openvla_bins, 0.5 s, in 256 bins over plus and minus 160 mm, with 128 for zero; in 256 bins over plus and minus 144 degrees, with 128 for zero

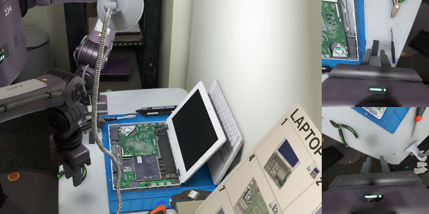R -228 183 1085, -4 80 59, 68 46 -57, 26. L -228 73 1372, -4 80 59, -99 5 -14, 28. Base. Camera 916, 4 -81 -59

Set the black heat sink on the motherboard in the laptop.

128 128 128 128 128 128 61 127 143 139 128 128 128 65 128 128 128
